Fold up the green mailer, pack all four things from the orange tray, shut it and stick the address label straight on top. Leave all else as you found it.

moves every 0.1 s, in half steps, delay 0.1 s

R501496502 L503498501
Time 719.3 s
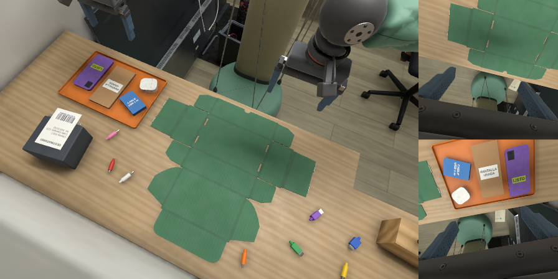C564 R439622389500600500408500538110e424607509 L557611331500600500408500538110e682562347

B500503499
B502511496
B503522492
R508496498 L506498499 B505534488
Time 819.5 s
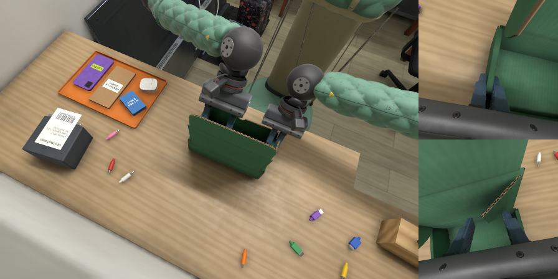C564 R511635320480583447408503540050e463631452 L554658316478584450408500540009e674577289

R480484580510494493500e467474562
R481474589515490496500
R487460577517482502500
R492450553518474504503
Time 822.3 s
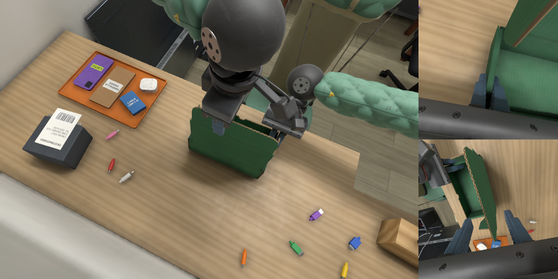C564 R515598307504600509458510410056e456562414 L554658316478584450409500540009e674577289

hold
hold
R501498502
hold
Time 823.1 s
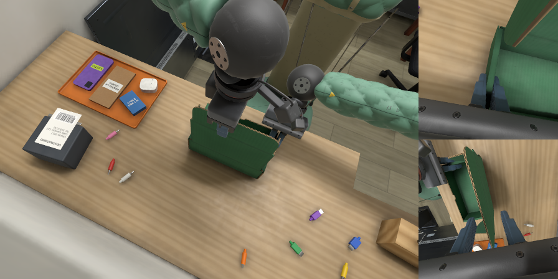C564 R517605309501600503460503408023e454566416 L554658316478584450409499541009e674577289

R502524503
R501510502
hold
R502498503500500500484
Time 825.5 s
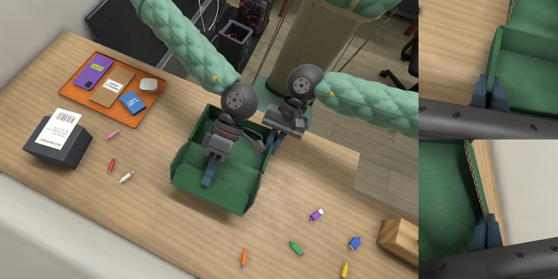C564 R507646287466553423479415451002e454599432 L554658316478584450409500540009e674577289

R506470511482498509500
R507434512492500503500
R512410523e486462501
R517404537e482456506
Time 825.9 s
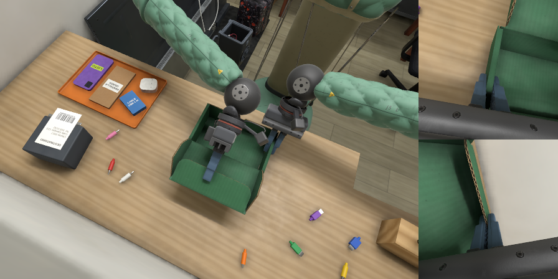C564 R508638289465545418482411458002e453600434 L554658316478584450408500540009e674577289

R524408552e481460514
R527420560e483468518
R528436561
R525454554498498501540
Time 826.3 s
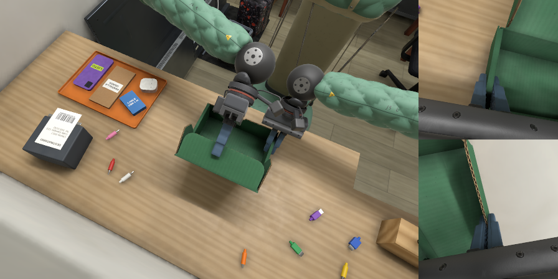C564 R513620301464546419482411458002e448590439 L554658316478584450408500540009e674577289

R517472537498500501540
R509486518498500501540
R505496506500500500523
hold
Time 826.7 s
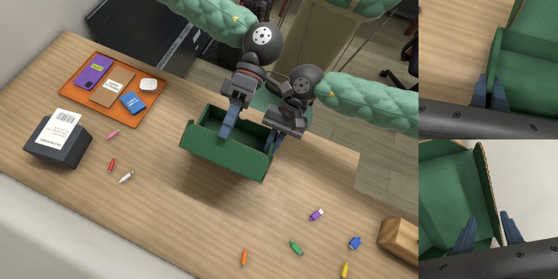C564 R515616306464545418482411459044e447589441 L554658316478584450409500540009e674577289

hold
R501496502
hold
hold
hold
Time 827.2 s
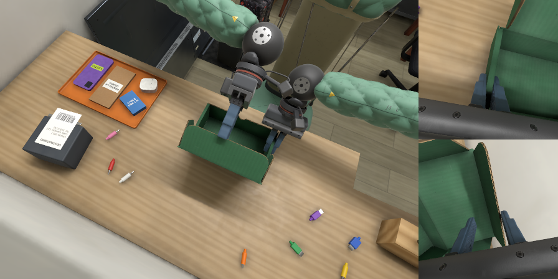C564 R515616306464545418482411458044e447589441 L554658316478584450409500541009e674577289

R517480532
R525466564502500499500
R507472580510502490500e483480540
R480494577523506480503e479468548 L501504502500500500527
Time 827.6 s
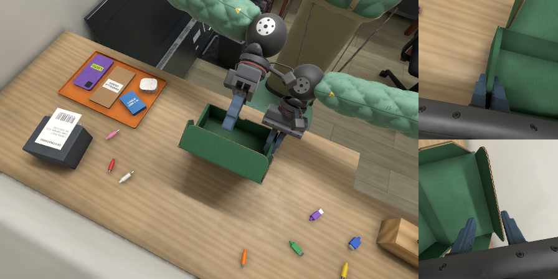C564 R518612314465546419481411458044e445587446 L554658316478584450409500541009e674577289

R465504576529510476500
R465506574532510476506 L502498499503500500529
R463506575532508476500 L497472490512502499500
R461508571532510476506 L494442479520502497500e521462494
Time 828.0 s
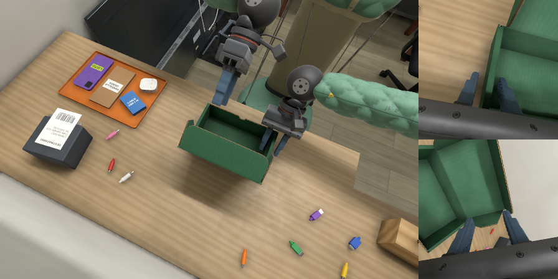C564 R512613328469564430467424445050e441582455 L554659316478584451409500541038e674577289

R456514568531512474500 L492426473526502498500e524454495
R449520563529514476510 L492428473526504498503e526458495
R440528557530516477500 L500454483517518500500e529472498
R433534550530516477512 L506478495507532500500
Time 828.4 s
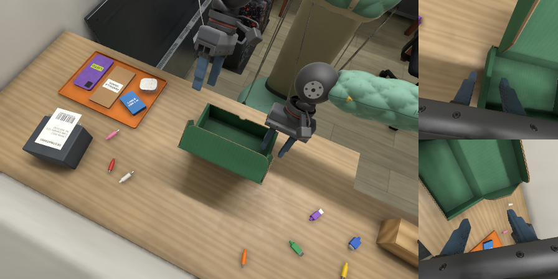C564 R503616341477582448451444434066e438578469 L552646311479591466409495542041e680569288

R431538544529518478500 L514496502500538500500
R427540542527520480509 L512496503498538501503
R424540542527522480500 L515496504500540503500
R426536538524524482505e500500523 L514496505500540503500
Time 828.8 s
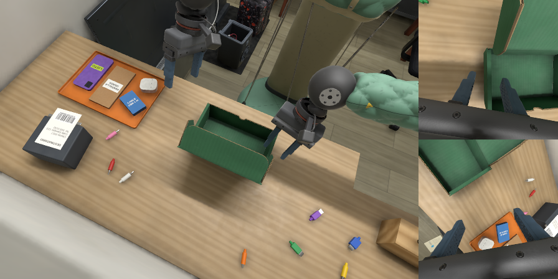C564 R488625351485594468435467432087e437576480 L553644311471592474422494562044e687566288

R431532534519528486500e499496518 L515496504500538500500
R437526529515534486500 L514496505500538500500
R444520525510538490500 L514496502498540501500e520488503
R452514519505538494500 L514496502500540503503
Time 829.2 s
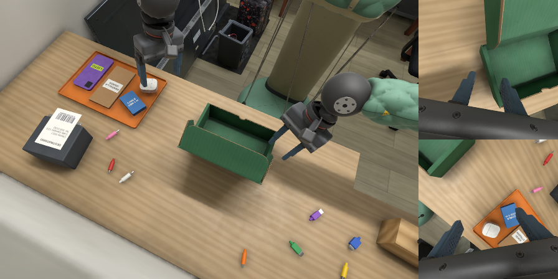C564 R471632358493599485417486446092e436575488 L556643311464592484445493584044e696563289

R456512518505538496500 L515496504500540503500
R456512518505540496500 L515498504500538500504
R456510518504538495500 L512496503500538500500
R453512517504540495500 L512496503498540501500
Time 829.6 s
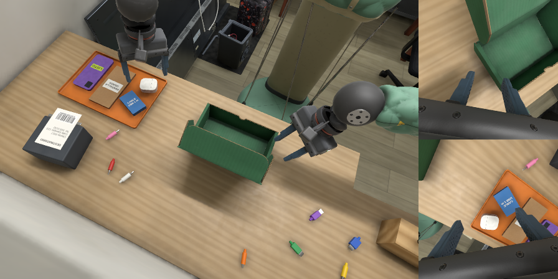C564 R463635362493599490406490467092e437576490 L558643312460592493468493594048e700561290

R456512518502540496500 L514496505500540503500e507494502
R458512517502540496500 L512496503500538503508e506490501
R456510518504538495500 L508498501498538501500
R453510517504538495500 L504502502497538500517
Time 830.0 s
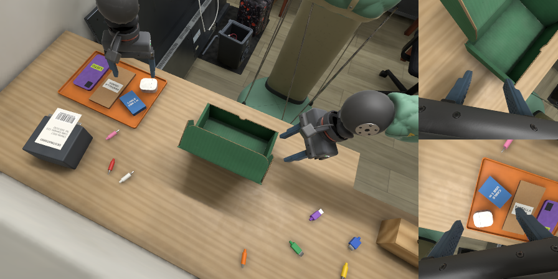C564 R452639365495600494400495498092e437576494 L560643312459591505498494600056e704559291

R453512517505538496500 L494506502497540502500
R453512517505540496500 L484510499495540504517
R450518520504540495500 L480514497494538502500
R444526525502538496500 L480514497494536502500
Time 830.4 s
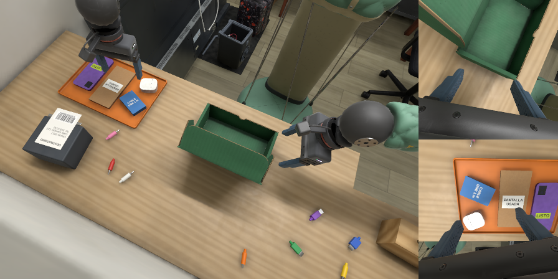C564 R442642369498600499403498526092e437577497 L558645312460591514527497596090e700560290

R433542530503526498500e501504504 L481518502497524502500
R431550531502514499500e501508502 L485522506
R454536522 L492520506
L500514503e483508498
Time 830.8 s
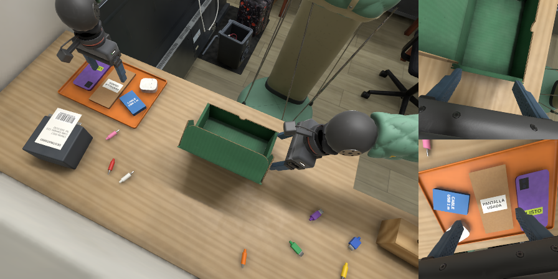C564 R429650374500600501409500541092e437577499 L554649312462591518540499592090e696563289

R503496500 L506510501
L507512502
L507512502
L505512504
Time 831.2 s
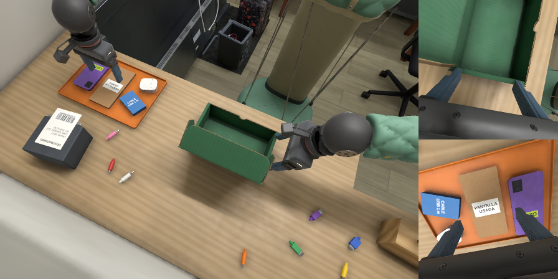C564 R427652375500600500409500541092e438578500 L554650312461590517540500592090e696563289

hold
hold
hold
hold
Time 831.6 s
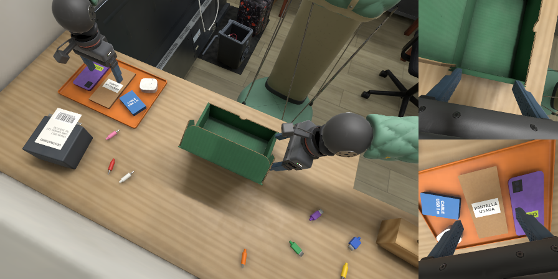C564 R427652375500600500409500541092e438578500 L554650312461590517540500592090e696563289

R503494500
R503492498
hold
hold
hold
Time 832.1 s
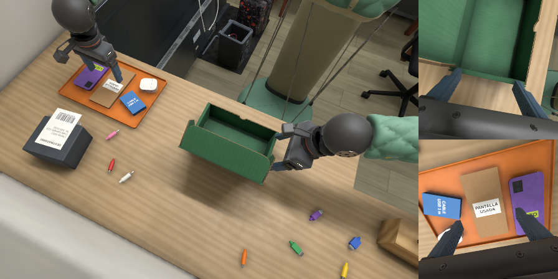C564 R427652375500600500409500541092e438578500 L554650312461590517540500592090e696563289

R504536502500500500497
R507572502
R507574502
R503544500
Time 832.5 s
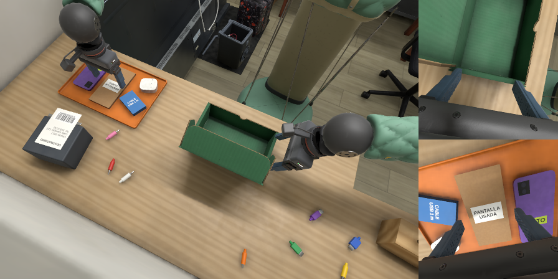C564 R428663375500600501409500541089e438582499 L554650312461590517540500592090e696563289

R503522500
R506514501
hold
R503500500
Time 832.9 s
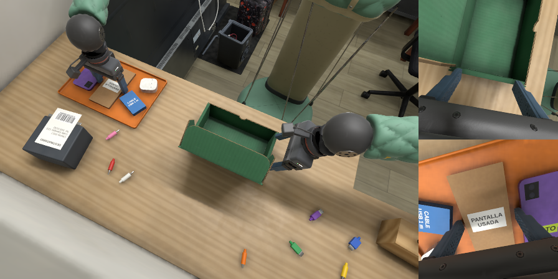C564 R428667375500600500409500541089e438583498 L554650312461590517540500592090e696563289

hold
R501496502498502501497
hold
R503496500500500500480
hold
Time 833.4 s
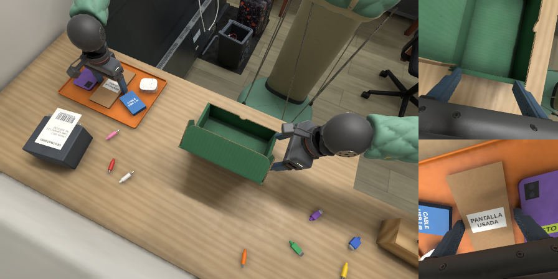C564 R428667375500600500409500542078e438583499 L554650312461590517540500592090e696563289

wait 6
R501498502
hold
hold
hold
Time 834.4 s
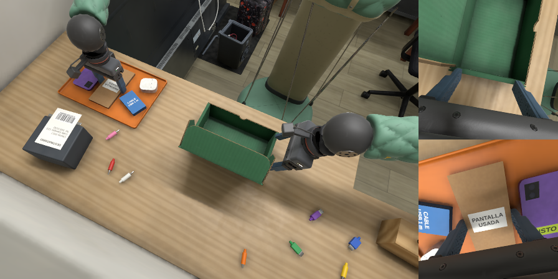C564 R428667375500600500409500541076e438583499 L554650312461590517540500592090e696563289

R503480500
R503460500
R509430496500496500500e496480491
R523418490500488500500
R541432482500478500500
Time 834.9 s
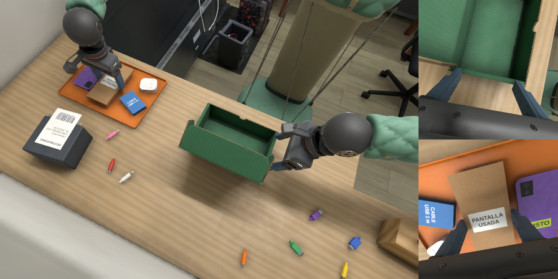C564 R428660375500600500409500541076e438581499 L554650312461590517540500592090e696563289

R559462476500468500500
R566480471500462500500
R567482470500460500500
R566482471500462500500
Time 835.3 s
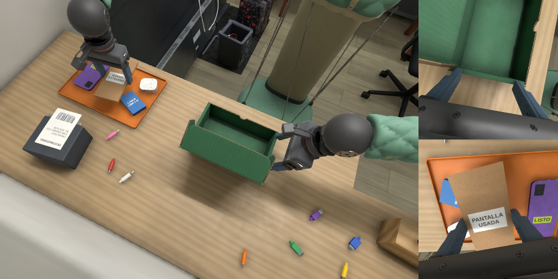C564 R438651370500600500402500521076e438579496 L554650312461590517540500592090e696563289

R567482473500464500500e498504454
R570480470500462500500
R567480470500462500500
R566482471500462500500
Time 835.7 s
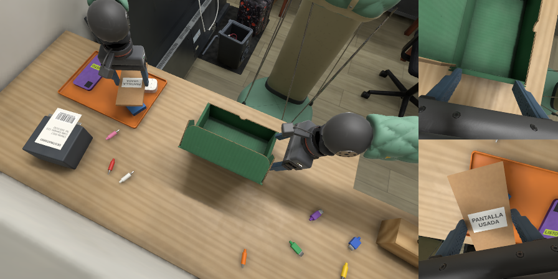C564 R453647363500600500400500491076e437580488 L554650312461590517540499592090e696563289

R567482470500462500500
R567482470500462500500
R570482470500462500500
R567482473500462500500e504502442
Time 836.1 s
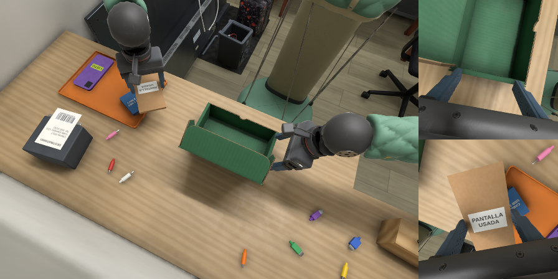C564 R465645358500600500405500468076e437581481 L554650312461590517540500592090e696563289

R566482471500464500500
R566484471500464500500
R570490470500462500500
R568494471500462500500
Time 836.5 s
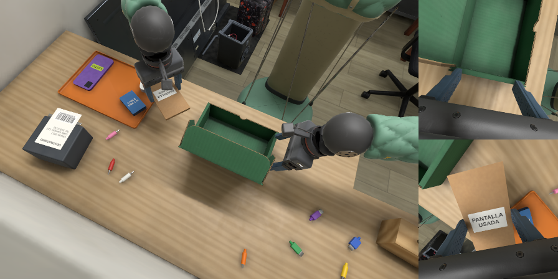C564 R480642351500600500419500441076e438581469 L554650312461590517540499592090e696563289

R570498473500462500500
R570498473500462500500
R570498473500462500500e515508434
R570498470500462500500e515506434
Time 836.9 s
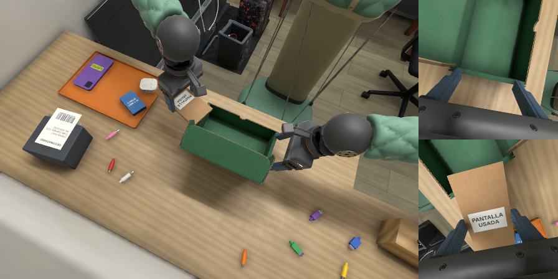C564 R494642345500600500439500421076e441583458 L554650312461590517540500592090e696563289

R570498470500464500500e518510434
R579500461500472500500e524514422
R586502451500484500500e530514410
R591502445500492500500
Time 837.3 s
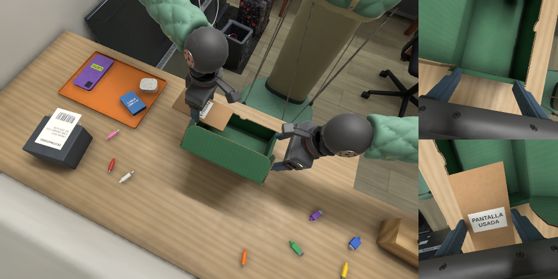C564 R506642339500600500457500410076e443584448 L554650312461590517540500592090e696563289

R590506443
R574530452
R553558463
R527584480
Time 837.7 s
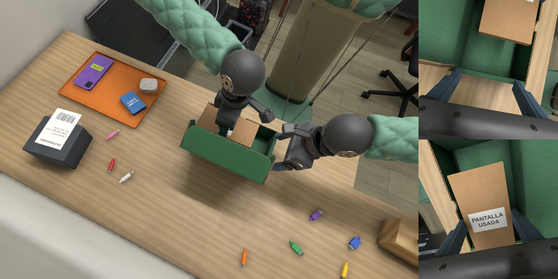C564 R524645328500600500460500408076e451588431 L554650312460590518540499592090e696563289

R507592492
R498580501e515538496
R498554501e510524497
R498526501
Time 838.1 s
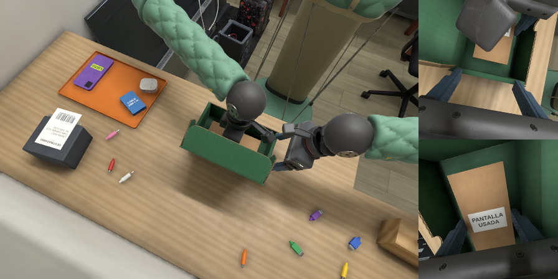C564 R527664324500600500460500408076e455597427 L554650312460590518540499592090e696563289

R501516502500500500512
hold
hold
R500498503
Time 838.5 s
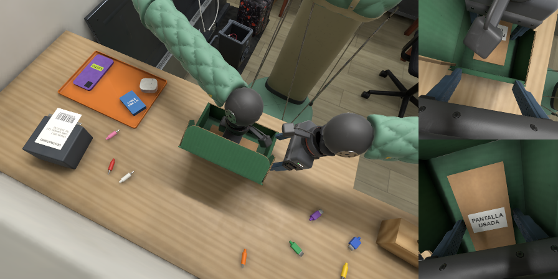C564 R527667324500600500460500408088e456598427 L554650312460590518540499592090e696563289

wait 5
R500498503
hold
hold
hold
R500474503
R500448503
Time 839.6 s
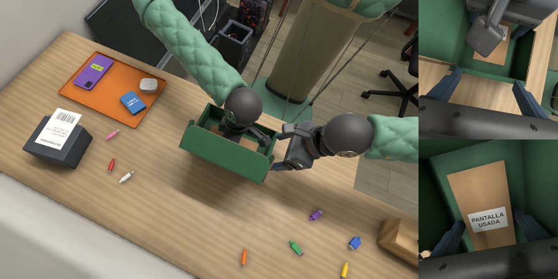C564 R527667325500600500460500408088e455598428 L554650312460590518540500592090e696563289

R501416504
R500402510
R484400522e480456513
R463420535e472460533
